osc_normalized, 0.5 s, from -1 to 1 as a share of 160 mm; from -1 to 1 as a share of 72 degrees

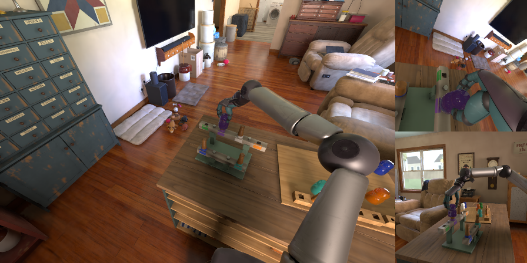R 651 321 234, 1 -1 -100, 56 83 0, 40, tips 14 19 124, 24 73 125, 7 75 125, -10 43 56, -22 41 51. Base. Camera 19 188 735, 66 30 -69, 41 -91 0

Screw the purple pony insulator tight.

[0.002, -0.002, -0.013, 0.015, -0.007, -0.764, 0.48, 0.006, -0.017, 0.006, 0.000, 0.000, 0.000, 0.000, 0.000, 0.000, 0.000, 0.000, 0.000, 0.000, 0.000, 0.000, 0.000, 0.000, 0.000]
